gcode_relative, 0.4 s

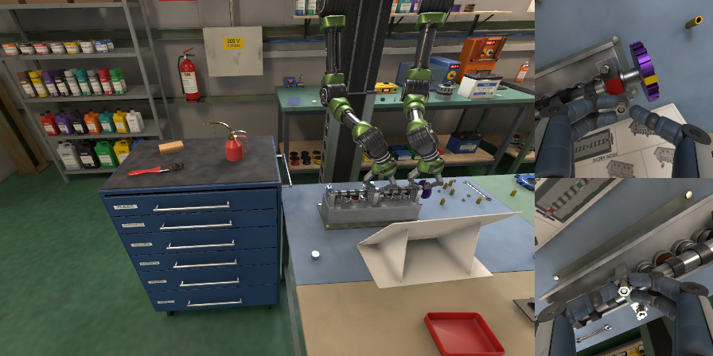R 536 -82 157, -2 -2 -100, -43 -90 2, 13, tips 0 -15 130, 12 15 131, -12 15 131. L 538 107 159, -1 0 -100, 44 90 -1, 13, tips 0 15 130, 12 -15 131, -12 -15 131. Base. Camera 1364 -581 802, -83 4 -56, 6 100 -2

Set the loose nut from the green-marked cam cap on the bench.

T1 G91 G1 X0.6 Y-1.0 Z-1.7 A0.4 B-0.1 C-15.8 S6.1
T1 M100 (thumb) 0.0 -2.8 -0.6
T1 M100 (index) 0.0 -5.2 0.1
T1 M100 (middle) 0.0 -1.7 0.1
T2 G91 G1 X0.6 Y-0.8 Z-1.7 A-0.1 B0.0 C-16.0 S0.9
T2 M100 (thumb) 0.0 -5.2 0.0
T2 M100 (index) 0.0 -1.0 -0.4
T2 M100 (middle) 0.0 4.7 0.1
